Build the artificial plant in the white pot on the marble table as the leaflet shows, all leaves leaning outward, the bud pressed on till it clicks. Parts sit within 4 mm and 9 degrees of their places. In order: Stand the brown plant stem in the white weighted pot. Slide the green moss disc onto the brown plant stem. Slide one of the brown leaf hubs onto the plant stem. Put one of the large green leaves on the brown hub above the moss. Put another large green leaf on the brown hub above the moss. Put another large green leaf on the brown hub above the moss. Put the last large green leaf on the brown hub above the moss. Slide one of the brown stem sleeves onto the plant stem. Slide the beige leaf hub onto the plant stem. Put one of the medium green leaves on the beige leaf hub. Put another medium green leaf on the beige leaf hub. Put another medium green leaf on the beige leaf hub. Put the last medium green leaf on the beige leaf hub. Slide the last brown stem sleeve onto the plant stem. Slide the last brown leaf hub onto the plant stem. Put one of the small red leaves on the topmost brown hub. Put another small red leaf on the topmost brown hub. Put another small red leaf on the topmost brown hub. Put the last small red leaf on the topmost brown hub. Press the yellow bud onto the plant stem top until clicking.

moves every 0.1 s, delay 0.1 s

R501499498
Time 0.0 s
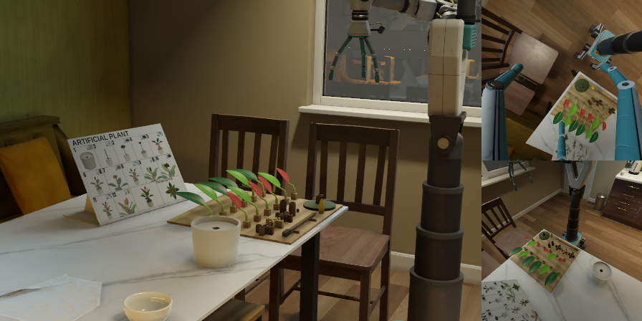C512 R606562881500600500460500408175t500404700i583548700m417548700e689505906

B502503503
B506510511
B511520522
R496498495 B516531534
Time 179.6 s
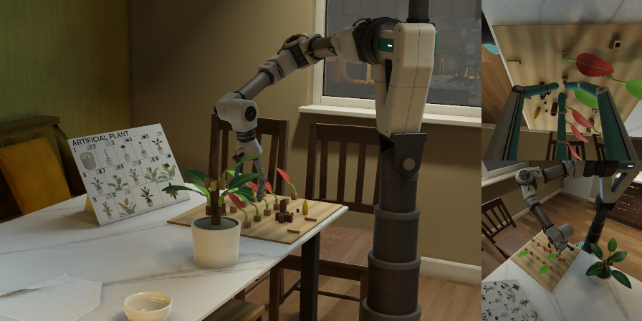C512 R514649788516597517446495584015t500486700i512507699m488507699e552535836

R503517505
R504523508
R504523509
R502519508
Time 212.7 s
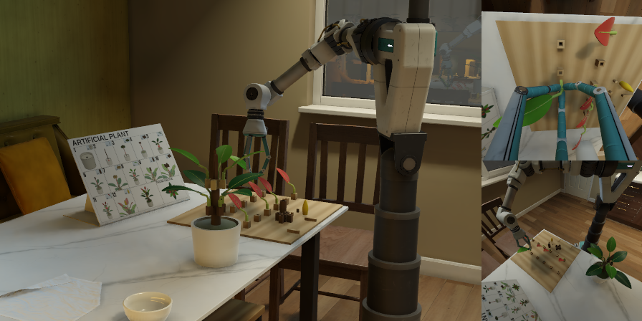C512 R512646848496597477556483419004t500492699i508504699m494504699e587524848

R482454454502480501500
R479456448502477501500
R479458445502477502500
R478460443501477501500
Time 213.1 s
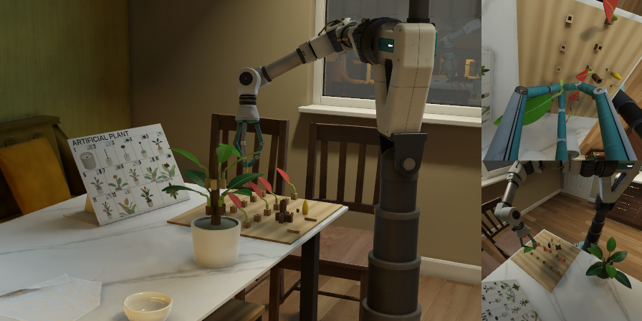C512 R505629830500598479576487436004t500492699i508504699m494504699e588522848

R478462442501477501500
R478463441501477501500
R478465440501477501500
R479466439500477501500
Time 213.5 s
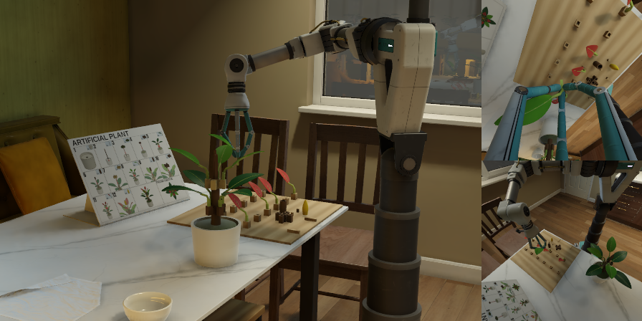C512 R497617811504598481590489458004t500492699i508504699m494504699e579524846

R479468438500477501500
R479469438500477501500e455504488
R479470437500477501500e453501485
R479470437499478501500
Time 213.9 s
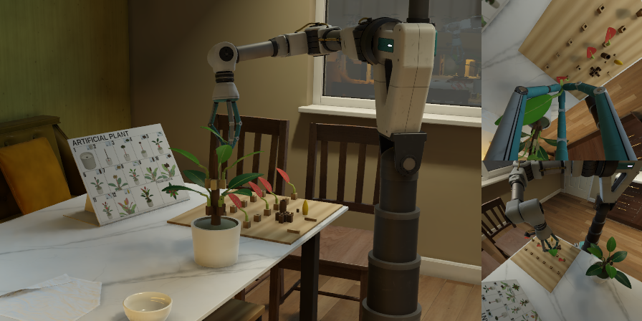C512 R491608793507598483598490481004t500492699i508504699m494504699e568526844

R480471437499478500500
R481473436499478500500
R481474435499477500500
R481476434499477501500
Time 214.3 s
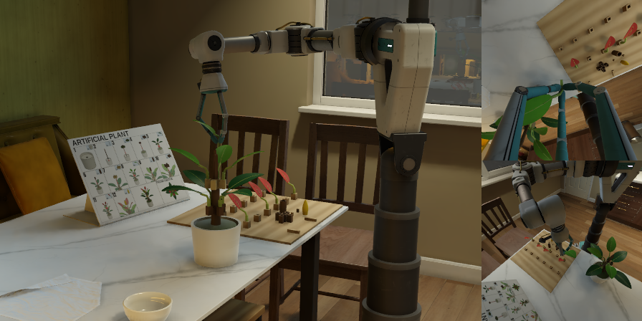C512 R484599772511598484599490507004t500492699i508504699m494504699e550526836

R482477434498477501500
R483479433498477501500e452496460
R484480432498477500500e453495456
R486484431498477500500e455493453
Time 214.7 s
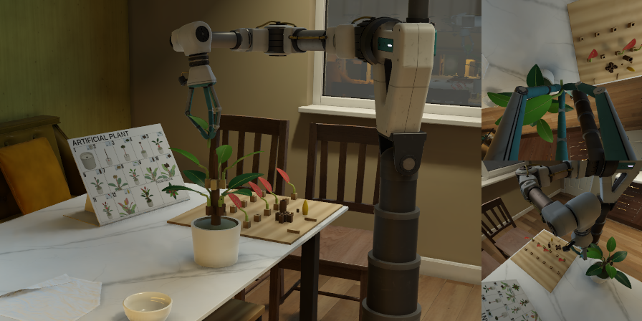C512 R477590746515598486592491538004t500492699i508504699m494504699e528525819

R488488431498477500500m506495497e457497449
R490491431497477501500e460499447
R494496431497477500500e466503448
R500505435497478500500e472505452
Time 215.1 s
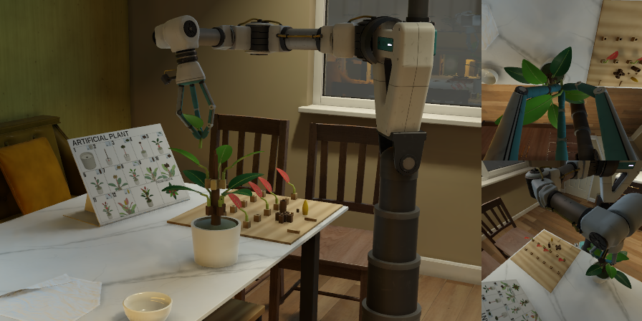C512 R473587726519598488580492559004t500492699i508504699m494503699e517524806

R506512442497480500500
R513521455497485500500
R519528467498490500500
R522531480
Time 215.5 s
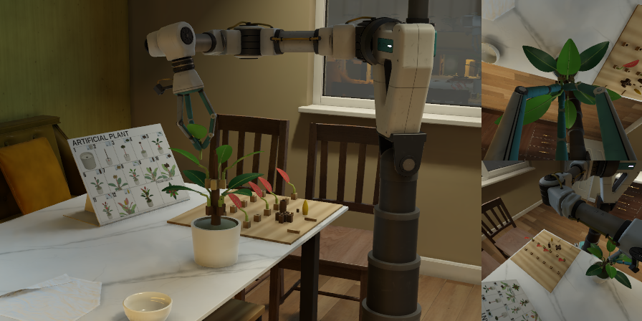C512 R475592707522597490565493575004t500492699i508504699m493503699e508526790

R522529488
R519521495
R515512498
R510505500
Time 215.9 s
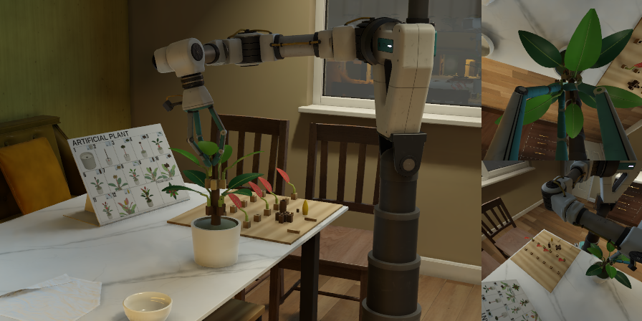C512 R483602704522597490563494577004t500492699i508504699m493503699e508532789

R506502500
hold
R503500499500499500500
R502499499
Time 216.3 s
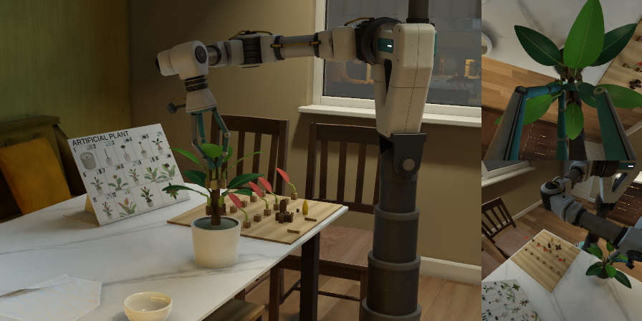C512 R484603704522597490563494577004t500492699i508504698m493503699e509532790

hold
hold
R501500500500501500500
R502501502500502500500
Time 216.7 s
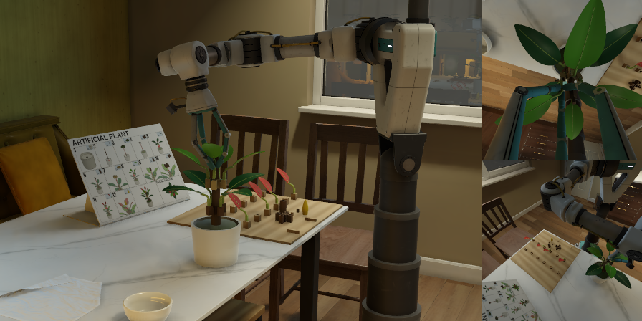C512 R484603704522597490563494577004t500492699i508504698m493503699e509532790

R502503503500503500500
R502504502
R501505500
R501506499
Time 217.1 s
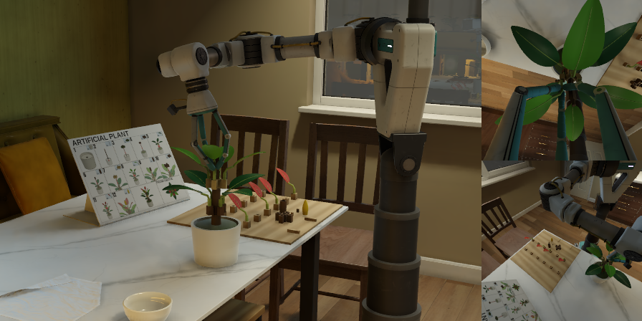C512 R484604705522597489565494576004t500492699i508504698m494503699e509533791

R501506498
R501506498
R501506499
R501506499
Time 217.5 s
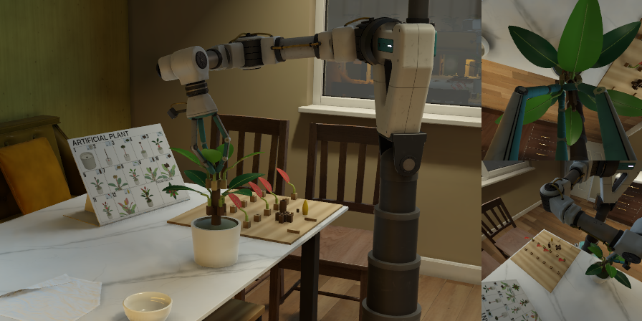C512 R484607705522597489565494576004t500492699i508504698m493503699e509534791

R501506499
R501506499
R501505498
hold
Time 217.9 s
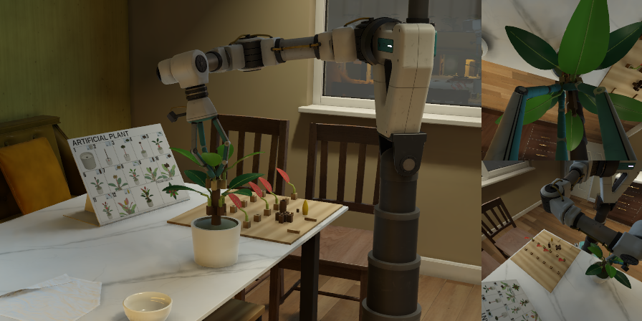C512 R484609704522597489565494576004t500492699i508504698m494503699e509535791

hold
hold
hold
hold
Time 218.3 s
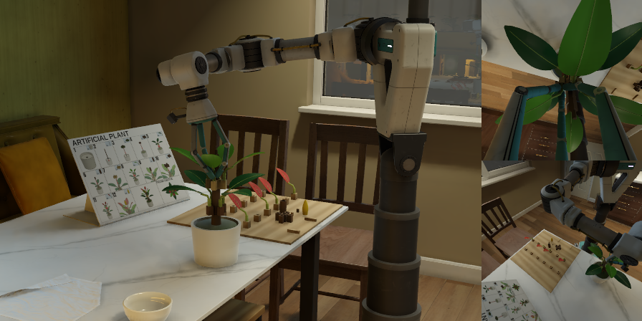C512 R484610704522597489565494576004t500492699i508504698m493503699e509535791

hold
R501500500
hold
Ri492494497m506497497
hold
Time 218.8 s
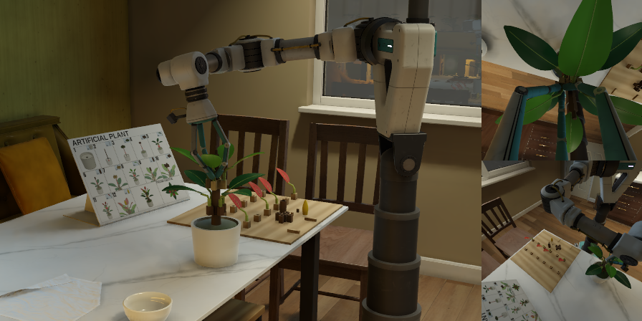C512 R484610705522597489565494576004t500492699i508504698m494503699e509535791

hold
Rt500504499i495496498m504498499
Rt500501500i499499500m501499500
Rt500499500i501500500m499500500
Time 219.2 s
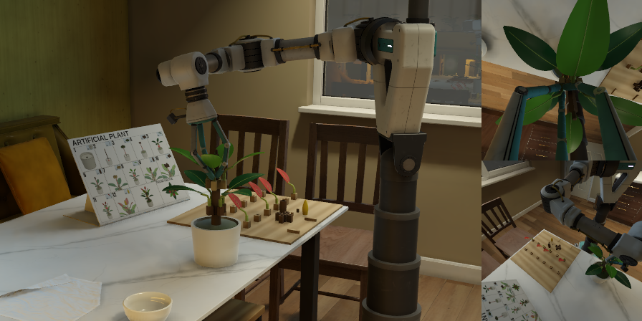C512 R484610705522597489565494576004t500491699i508504699m493504699e509535791

Rt500498500i501501500m499500500
Rt500498500i502501500m498501500
Rt500498500m498501500
hold
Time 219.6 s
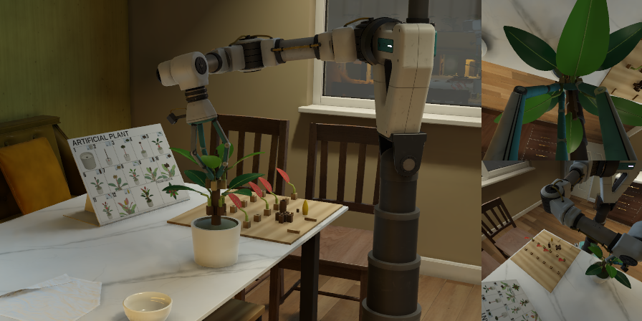C512 R484610705522597489565494576009t500489699i510505699m491504699e509535791

hold
R501497499501500501500
R500494499501501501500
R498489500
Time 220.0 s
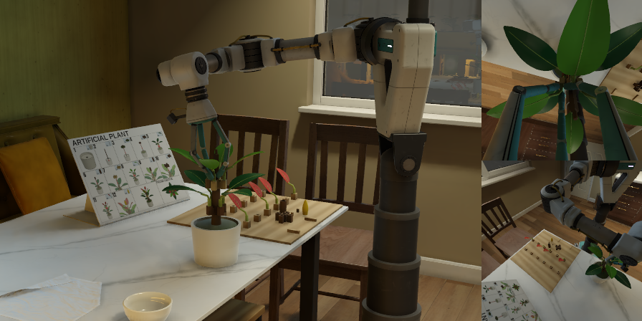C512 R484610705522597490565494576011t500488699i510506699m490505699e509535791

R497486500t500499500m499501500
R494483501
R490480500500499500500i501501500m498501500
R484475499t500496500i504503500m496503500
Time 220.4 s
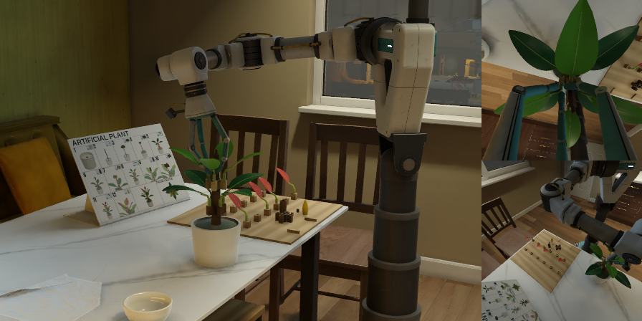C512 R482606705521597490566494575012t500487699i511506699m490506699e509533791

R479469499t500490500i509505500m491505500
R476464503t500491500
R480461512
R488463524
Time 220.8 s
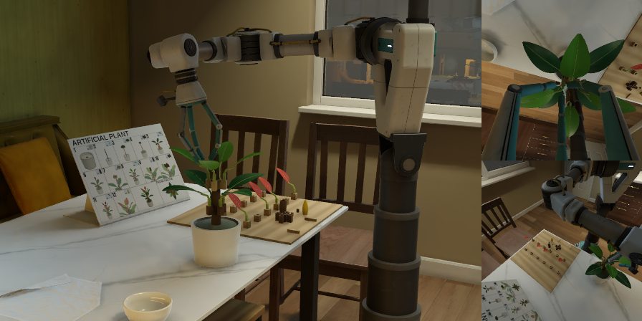C512 R475595706521597490565494576031t500478699i519510699m481511699e507528788

R500469540
R512477552i500501500
R523487559500501500500
R530497561501502500500
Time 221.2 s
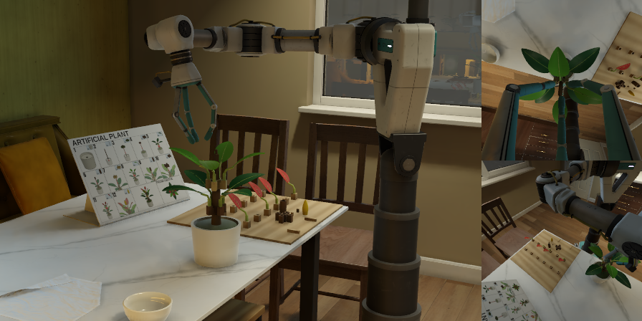C512 R473586717521597490565494576032t500477699i520511699m480511699e511524796

R534506561502505501500e541499557
R536512559503506502500
R538516556504507503500
R538519554504508503500
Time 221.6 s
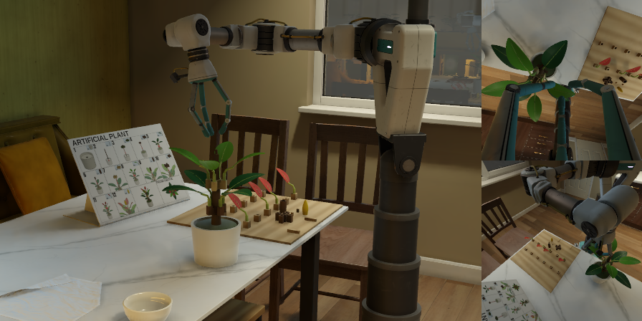C512 R485588741518598490569494572033t500477699i519512699m480511699e528524820

R538524552504508502500
R538527552503508502500
R538530551503508502500
R538532550503508503500
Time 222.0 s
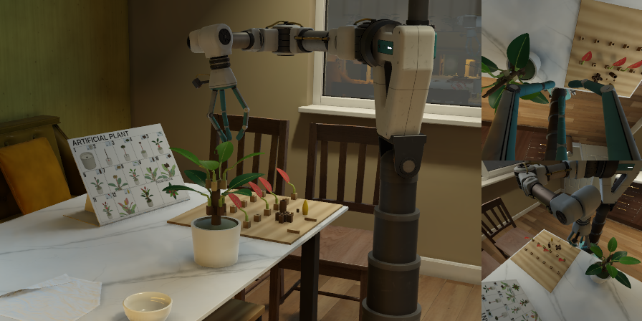C512 R497597759514599493576494565033t500477699i519512699m480511699e546526834

R538534549503508503500e561498529
R537536548503507503500
R537537547503507503500
R537540546503508503500
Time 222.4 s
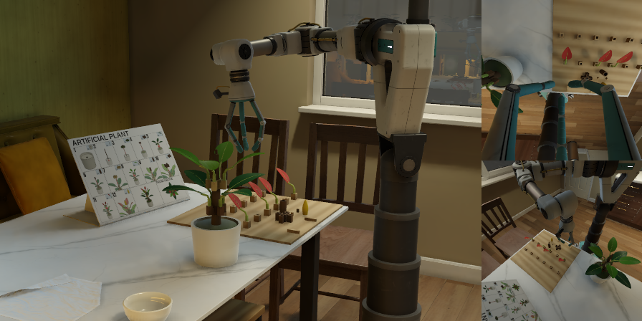C512 R509609777510599495582495557033t500477699i519512699m480511699e567526843

R537540545503508503500
R536542544503508503500
R535543543503508504500
R534544543503508504500
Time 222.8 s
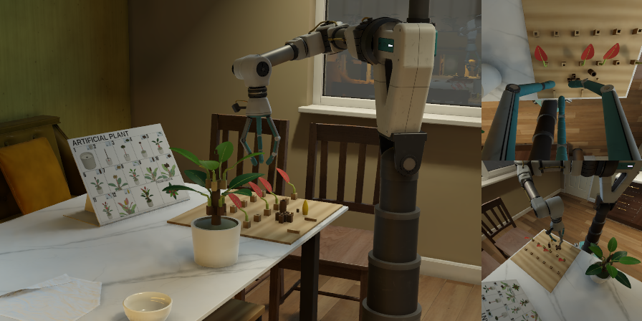C512 R519621791507600497586496550033t500477699i519512699m480511699e581524847

R534545542502508504500
R532545540502508504500e531492501
R528544536502507503500e524496501
R523539531502506503500e515498500
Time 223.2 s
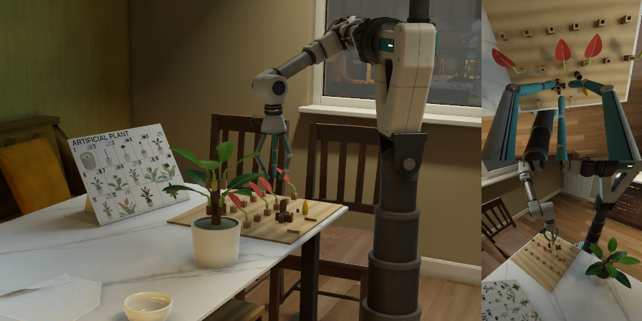C512 R531639807502600499591499541033t500477699i519512699m480511699e596520848

R517531523
R512522515
R507512507
hold
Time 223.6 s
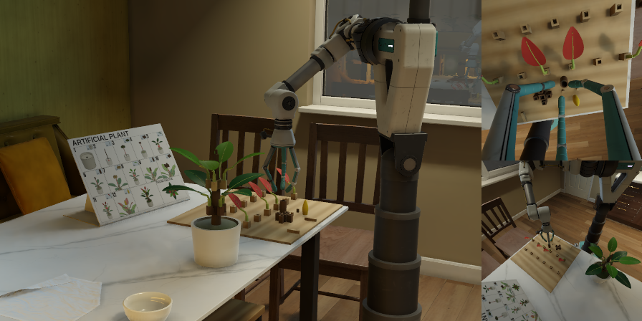C512 R537649815500600500593500537033t500477699i519512699m480511699e598520848

hold
hold
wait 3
R500499498
hold
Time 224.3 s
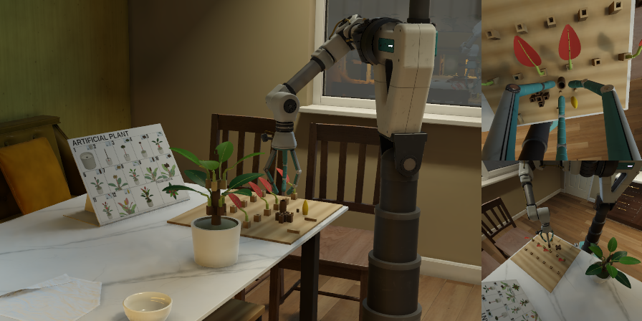C512 R537651816499600500593500537033t500477699i519512699m480511699e597520848

R500499498
hold
hold
R501504498500501500500
R501511497
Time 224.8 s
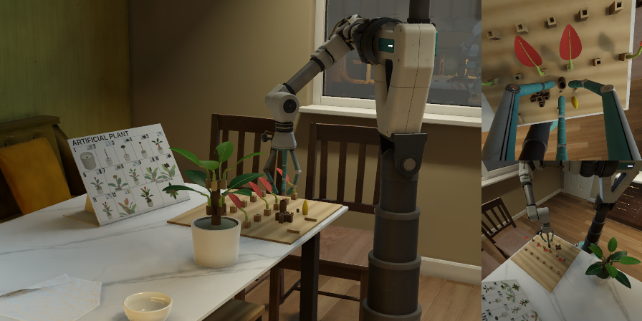C512 R537651816499600500593500537033t500477699i519512699m480511699e597520848

R502518497500502500500
R502520497
R502518498
R501514498500500500500
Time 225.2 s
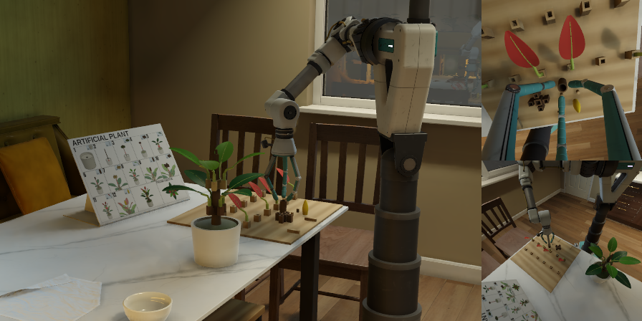C512 R537657815500600500594500535033t500477699i519512699m480511699e592522848

R501509499
hold
hold
Rt500503500i499499500m502499500
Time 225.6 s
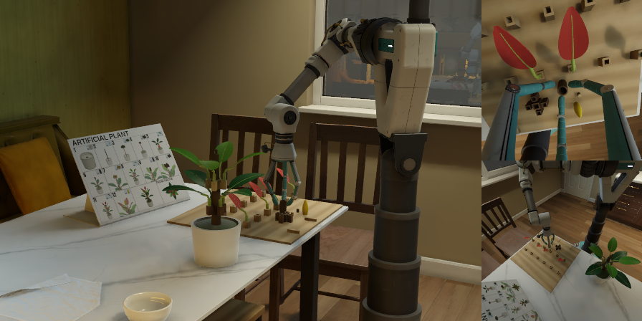C512 R537660815500600500594500535033t500477699i519512699m480511699e590523848

Rt500505500i497498500m504498500
hold
Rt500505500i497498500m504498500
Rt500505500i497498500m504498500
Rt500505500i497498500
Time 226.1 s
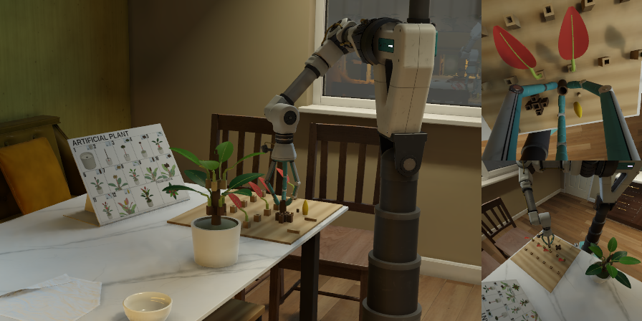C512 R537660815500600500594500535022t500484699i516509699m485508699e590523848

Rt500501500i501500500m500501500
Rt500503498i495497498m505497498
Rt500506498i491495497m509494497
R501496499t500506498
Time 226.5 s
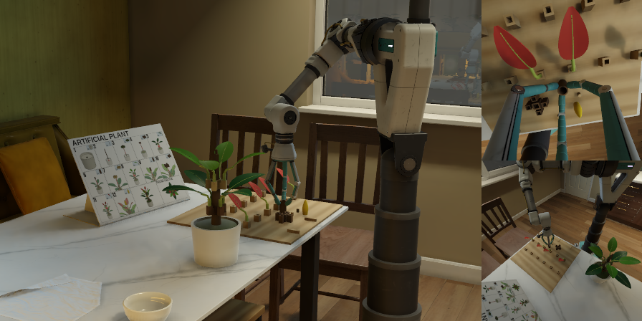C512 R537660815500600500594500535019t500486699i515509699m486508699e590523848

R501492499m508496497
R501486499
R501482498
R501481498
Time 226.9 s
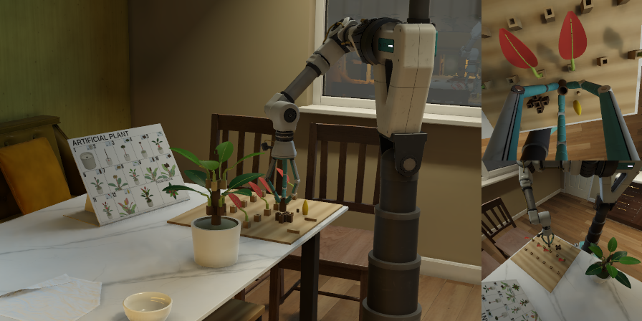C512 R537657815500600500594500535019t500486699i515509699m486507699e593522848

R501482498
R501487499
hold
hold
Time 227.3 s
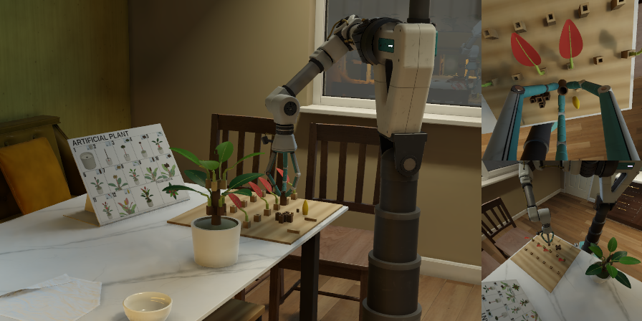C512 R537652815500600500594500535019t500486699i515509699m486507699e595520848

hold
R501490497
R501480493500499500500
R500467483500497500500e516495500
R500460473500495500500m508498497e513497499
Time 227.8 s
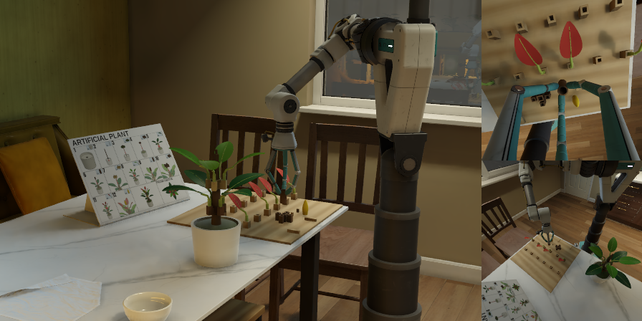C512 R537650814500600500594500535019t500486699i515509699m486507699e597520848

R498455461499493500500e508500499
R498454453499491500500
R496455447499489500500
R495456444500489500500
